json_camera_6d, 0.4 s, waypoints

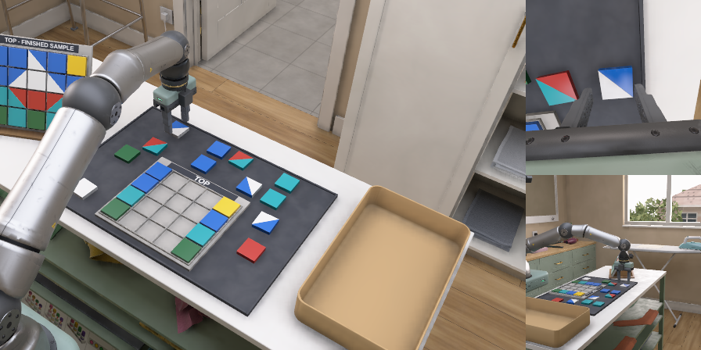R -225 -138 1424, -7 71 70, 57 -54 61, 54. Base. Camera 1818, 7 -71 -70
{"arm": {"position": [-0.225, -0.138, 1.424], "rotation": [-0.817, -0.441, 0.372, 0.573, -0.545, 0.613], "gripper": 0.054}, "base": [0.000, 0.000, 0.000]}

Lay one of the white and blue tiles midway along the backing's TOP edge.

{"arm": {"position": [-0.226, -0.142, 1.431], "rotation": [-0.831, -0.432, 0.350, 0.551, -0.559, 0.619], "gripper": 0.054}, "base": [0.000, 0.000, 0.000]}
